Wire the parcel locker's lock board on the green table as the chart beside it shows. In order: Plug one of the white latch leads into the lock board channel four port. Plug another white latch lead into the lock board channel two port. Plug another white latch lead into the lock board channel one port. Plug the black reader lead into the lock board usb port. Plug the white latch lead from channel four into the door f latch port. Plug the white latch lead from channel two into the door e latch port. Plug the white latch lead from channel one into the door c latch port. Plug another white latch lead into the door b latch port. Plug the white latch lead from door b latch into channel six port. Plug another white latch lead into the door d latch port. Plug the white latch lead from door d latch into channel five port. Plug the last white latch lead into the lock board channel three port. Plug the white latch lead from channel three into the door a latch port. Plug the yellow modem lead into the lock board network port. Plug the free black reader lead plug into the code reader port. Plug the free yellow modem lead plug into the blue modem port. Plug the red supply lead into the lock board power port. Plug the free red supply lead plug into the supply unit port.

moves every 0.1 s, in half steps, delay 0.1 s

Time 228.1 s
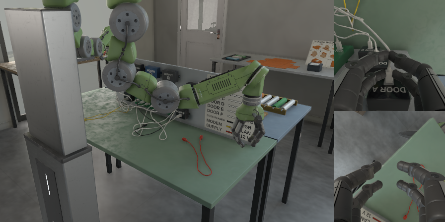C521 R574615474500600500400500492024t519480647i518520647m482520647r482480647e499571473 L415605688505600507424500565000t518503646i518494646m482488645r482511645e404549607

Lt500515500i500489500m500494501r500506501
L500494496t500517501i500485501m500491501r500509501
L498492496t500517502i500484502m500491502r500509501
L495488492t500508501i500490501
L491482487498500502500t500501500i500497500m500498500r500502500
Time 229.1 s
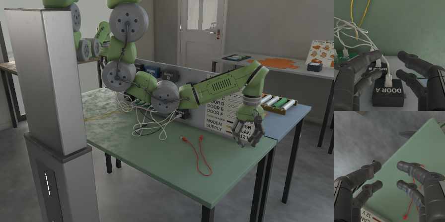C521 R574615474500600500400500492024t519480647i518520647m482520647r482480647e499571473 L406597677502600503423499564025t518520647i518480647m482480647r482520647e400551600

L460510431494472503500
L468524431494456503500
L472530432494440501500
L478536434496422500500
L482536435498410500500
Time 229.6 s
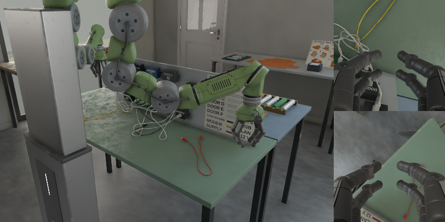C521 R574615474500600500400500492024t519480647i518520647m482520647r482480647e499571473 L399601662500600501405500532025t518520647i518480647m482480647r482520647e398556588

L482538437498404500500
L485540441498402498500
L485542443498400500500
L483540447500400500500
L481540449500402500500
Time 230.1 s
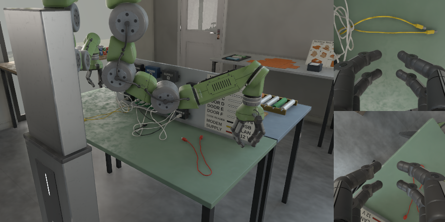C521 R574615474500600500400500492024t519480647i518520647m482520647r482480647e499571473 L394613645500600500419500441025t518520647i518480647m482480647r482520647e396561569

L480540452500402500500
L478542454500402500500
L476542454500404500500
L474542454500414498500
L474542456500426500500
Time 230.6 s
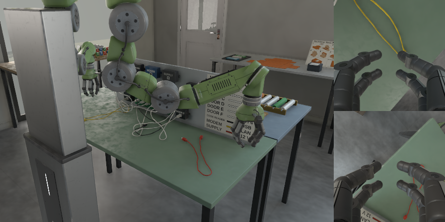C521 R574615474500600500400500492024t519480647i518520647m482520647r482480647e499571473 L389622635500600500483500401025t518520647i518480647m482480647r482520647e395562559

L474540460500442500500
L479540466500458500500
L483540471500476500500
L486540475500488500500
L491534485
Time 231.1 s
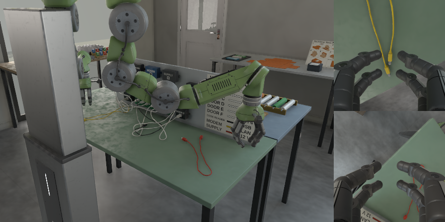C521 R574615474500600500400500492024t519480647i518520647m482520647r482480647e499571473 L384634626500600500524500403025t518520647i518480647m482480647r482520647e395565549

L493528493
L498516498
hold
hold
hold
L496504502t500495500i500505500m500506500r500495500
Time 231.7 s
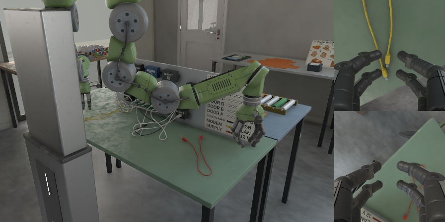C521 R574615474500600500400500492024t519480647i518520647m482520647r482480647e499571473 L384638625500600500524500403025t518520647i518480647m482480647r482520647e395567549

L497510506498500500500
L495518510496502500500t500495500i500505500
L493526515494504499500t500494498i500509497m500510496r500491497
L492536521490504497500t500499500i500501500m500501500r500499500
L490540525488504497500m500499500
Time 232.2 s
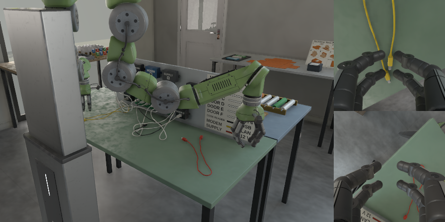C521 R574615474500600500400500492024t519480647i518520647m482520647r482480647e499571473 L383644628501600495522495403009t518513646i518488645m482489645r482512645e394568556

L490544525486504497500
L490544523486504497500
L492538519488504497500
L495530512490504497500
L499522506492502499500
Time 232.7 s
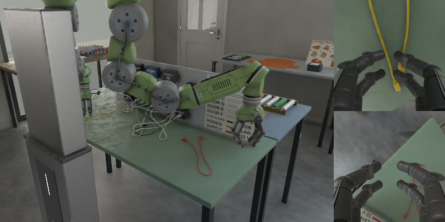C521 R574615474500600500400500492024t519480647i518520647m482520647r482480647e499571473 L381654633503598483518482403013t518514646i518485646m482486646r482514646e391569571

L498516502
L500508500498500500500
L500502498
hold
hold
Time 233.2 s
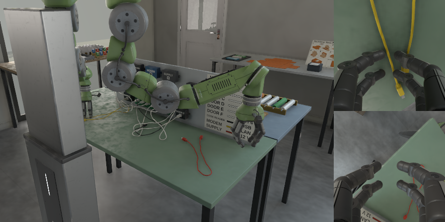C521 R574615474500600500400500492024t519480647i518520647m482520647r482480647e499571473 L381656634503598480518480404013t518514646i518485646m482486646r482514646e390569575

L499498492
L501496486502500498500
L503496484
L503494486
L501494488
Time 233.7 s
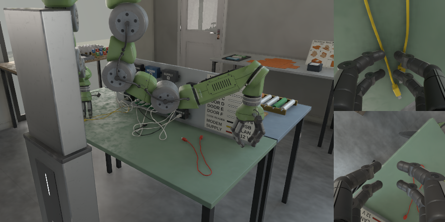C521 R574615474500600500400500492024t519480647i518520647m482520647r482480647e499571473 L381656631504598481518481404013t518514646i518485646m482486646r482514646e391569571

L501496488
L501494488
L501496488500498500500
L499496488500496500500
L499498488498496500500
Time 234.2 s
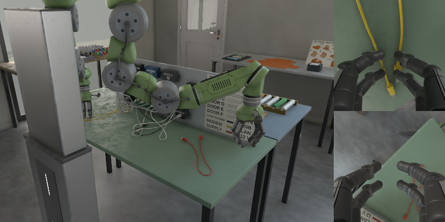C521 R574615474500600500400500492024t519480647i518520647m482520647r482480647e499571473 L382655628504598481519481404013t518514646i518485646m482486646r482514646e391569568

L499498490498496500500
L499500492496496498500
L499502492492494499500
L499502494490494497500
L499502494490496497500
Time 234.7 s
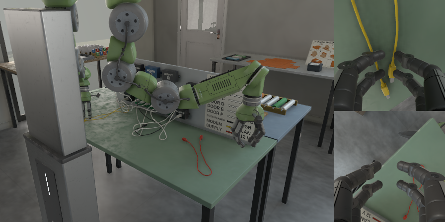C521 R574615474500600500400500492024t519480647i518520647m482520647r482480647e499571473 L382655626505597477523477405013t518514646i518485646m482486646r482514646e391569569

L499504492490496497500
L499504490490496497500
L499502490492494497500
L499502490
L499500490500496500500
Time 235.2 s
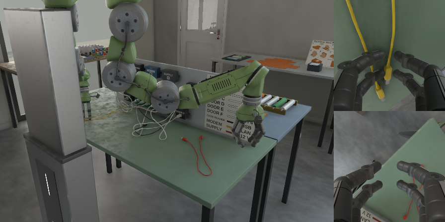C521 R574615474500600500400500492024t519480647i518520647m482520647r482480647e499571473 L382656624509595469526468409013t518514646i518485646m482486646r482514646e390567573

L501502488504496502500
L501502486508496503500
L503502486516498505500
L503502488523500508500
L503504488527500510500
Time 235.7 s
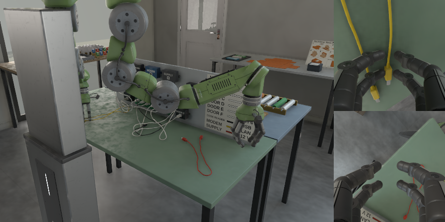C521 R574615474500600500400500492024t519480647i518520647m482520647r482480647e499571473 L382657622508597477529476407013t518514646i518485646m482485646r482514646e391569567

L501504490529500509500
L499504492527500508500
L499502494523500506500
L500502496514500503500
hold
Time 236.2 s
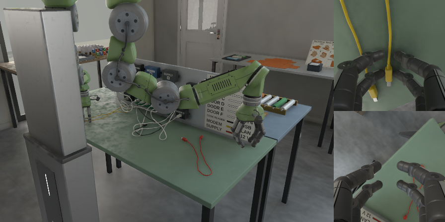C521 R574615474500600500400500492024t519480647i518520647m482520647r482480647e499571473 L383658620500600500530500405013t518514646i518485646m482485646r482514646e395572548

hold
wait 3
L498500498
L498502498
hold
hold
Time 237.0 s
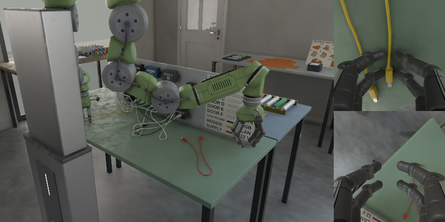C521 R574615474500600500400500492024t519480647i518520647m482520647r482480647e499571473 L383658621501600501530500405013t518514646i518485646m482485646r482514646e395572548

Lt500495500i500505500m500505500r500496500
L498502498
Lt500495500r500496500
Lt500495500i500505500m500499500r500501500
Lt500495500i500505500
Lt500495500i500505500r500501500
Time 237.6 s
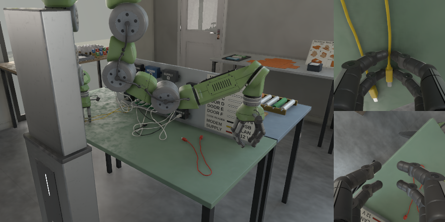C521 R574615474500600500400500492024t519480647i518520647m482520647r482480647e499571473 L383658621500600501530500405001t518508647i518491647m482487647r482514647e395572548

Lt500494500i500506500
Lt500495499i500504499
Lt500485492i500521489m500520491r500480491
Lt500472482i500538474m500537478r500463478
Lt500464473i500548459m500546465r500454465
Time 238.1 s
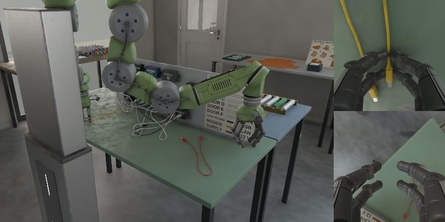C521 R574615474500600500400500492024t519480647i518520647m482520647r482480647e499571473 L383658621501600501530500405000t518507648i518491648m482489646r482512646e395572548

Li500548460m500545466r500455466
Lt500465475i500548461r500456467
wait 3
Lm500544467
Lt500471480i500542469m500538474r500462474
Lt500490492i500520488m500518490r500481490
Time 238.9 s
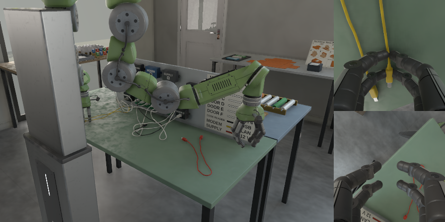C521 R574615474500600500400500492024t519480647i518520647m482520647r482480647e499571473 L383658621501600501530501405000t518506647i518491647m482490646r482511646e395572548

L498502498t500509499i500495498m500496500r500503500
Lt500514500i500488500m500490501r500509501
Lt500515501i500485500m500489501r500510501
Lt500510501i500489501m500491501r500510501
Li500496500m500494501r500508501
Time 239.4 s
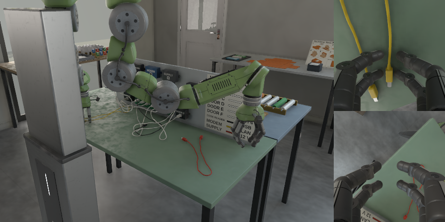C521 R574615474500600500400500492024t519480647i518520647m482520647r482480647e499571473 L382658621501600500530500405025t518521647i518480646m482480646r482519646e395572548

hold
L498494498t500499500i500502500m500501500r500499500
L498486498t500492498i500510497m500510497r500489497
L498472500500500502500t500487495i500517494m500519493r500480493
L498458500t500500501i500498500m500499500r500500501
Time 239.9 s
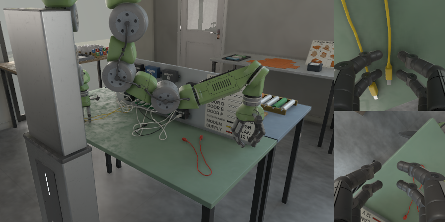C521 R574615474500600500400500492024t519480647i518520647m482520647r482480647e499571473 L382655621500600500530500405013t518516645i518487644m482486644r482514644e395571547

L500458500t500504502i500493503m500494503
L500468498498500500500t500507503r500511504
L498482498r500505501
L498492500m500498500
hold
